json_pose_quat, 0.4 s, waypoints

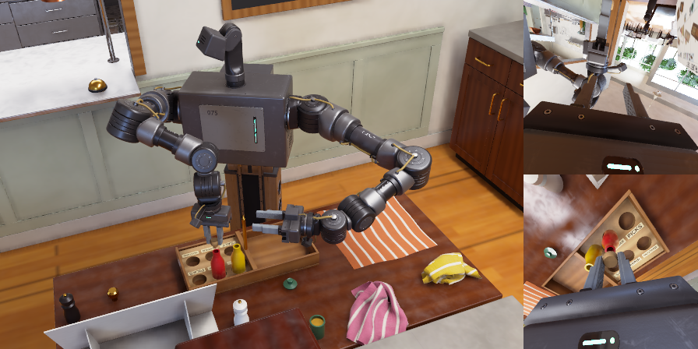R 461 6 177, 0 0 -100, 0 -100 0, 25. L 500 156 300, 0 -100 -1, 100 0 0, 48. Base. Camera 1634 423 1272, -80 -18 -57, -19 98 -4
{"right": {"position": [0.461, 0.006, 0.177], "rotation": [0.000, -1.000, 0.001, -0.001], "gripper": 0.025}, "left": {"position": [0.500, 0.156, 0.300], "rotation": [0.496, 0.503, 0.502, -0.498], "gripper": 0.048}, "base": [0.000, 0.000, 0.000]}

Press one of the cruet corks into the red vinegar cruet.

{"right": {"position": [0.460, 0.007, 0.170], "gripper": 0.015}}
